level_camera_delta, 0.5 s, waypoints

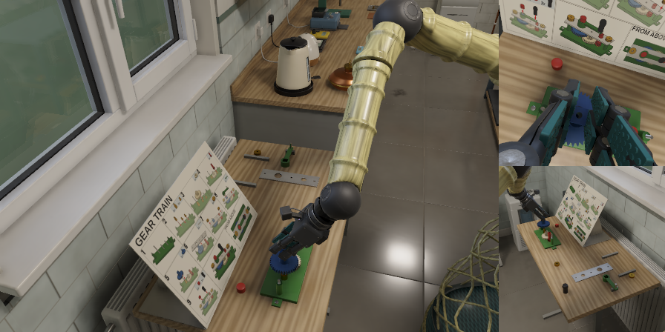R 36 791 712, -54 82 19, 32 0 95, 17. Camera 924, -4 60 80, 100 6 0

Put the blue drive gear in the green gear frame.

R500504500500500500491
